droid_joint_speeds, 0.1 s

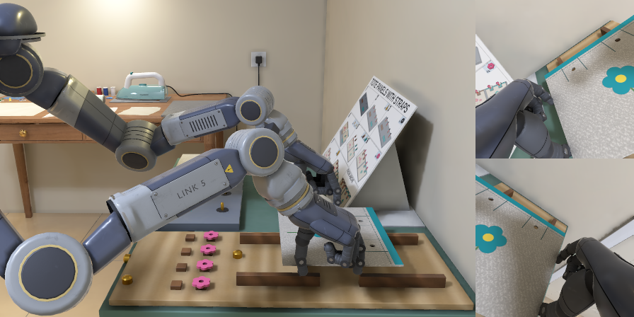R joints 6 55 -41 63 18 -71 34, 674 -58 70, 3 11 -99, 100 -1 3, 47, tips 14 4 124, 15 89 125, 6 44 74, -10 40 66, -21 39 59. L joints 23 54 -42 67 28 -70 19, 675 183 71, 3 -10 -99, -100 0 -3, 47, tips 14 -5 124, 14 -90 125, 7 -44 74, -9 -41 66, -21 -39 59. Torso joints 532. Base. Camera 561 -758 473, -4 95 -30, 100 4 -1

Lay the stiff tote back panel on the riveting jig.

[0.14, -0.46, -0.12, 0.95, -0.27, -0.49, 0.26, 0.51, 0.000, 0.000, 0.000, 0.000, 0.000, 0.000, 0.000, 0.000, 0.000, 0.000, 0.000, 0.000, 0.000, 0.000, 0.000, 0.46, -0.52, -0.08, 0.98, -0.15, -0.42, -0.01, 0.51, 0.000, 0.000, 0.000, 0.000, 0.000, 0.000, 0.000, 0.000, 0.000, 0.000, 0.000, 0.000, 0.000, 0.000, 0.000, -0.002, 0.000, 0.000, 0.00]
